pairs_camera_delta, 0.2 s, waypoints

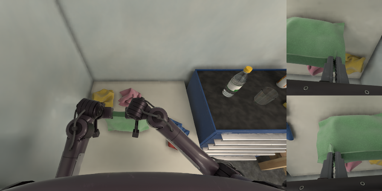R -22 103 681, 0 27 96, -100 0 0, 4. L -190 102 679, 1 26 96, -100 0 1, 4. Base. Head 0 54. Camera 1643, 0 -58 -81

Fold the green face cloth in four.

R: position x=+0 y=-3 z=+22 rotation rx=-1.6 ry=+0.0 rz=+0.0 grip=-4 | L: position x=-1 y=-4 z=+22 rotation rx=-1.6 ry=+0.0 rz=+0.0 grip=-4 | base forward=+0 left=+0 turn_left=+0.0
